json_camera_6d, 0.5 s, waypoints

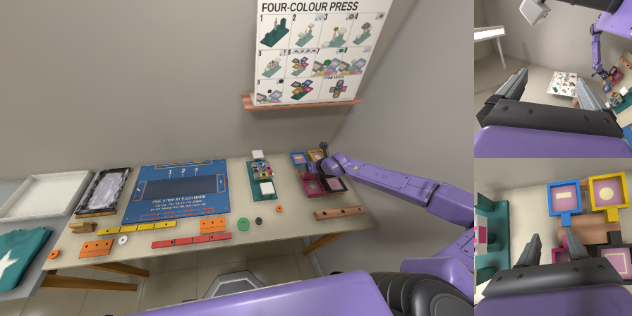R 341 48 775, -12 11 99, 98 -14 13, 50. L -274 33 111, 94 -34 3, 20 62 76, 94. Base. Head -8 49. Camera 1539, 0 -66 -75
{"right": {"position": [0.341, 0.048, 0.775], "rotation": [-0.157, -0.983, 0.091, 0.981, -0.144, 0.132], "gripper": 0.050}, "left": {"position": [-0.274, 0.033, 0.111], "rotation": [0.281, 0.702, -0.655, 0.200, 0.624, 0.755], "gripper": 0.094}, "base": [0.000, 0.000, 0.000], "head": [-0.146, 0.854]}

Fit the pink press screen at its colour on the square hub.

{"right": {"position": [0.371, 0.051, 0.785], "rotation": [-0.095, -0.991, 0.098, 0.993, -0.088, 0.077], "gripper": 0.050}, "left": {"position": [-0.274, 0.033, 0.111], "rotation": [0.281, 0.702, -0.655, 0.200, 0.624, 0.755], "gripper": 0.094}, "base": [0.000, 0.000, 0.000], "head": [-0.146, 0.854]}
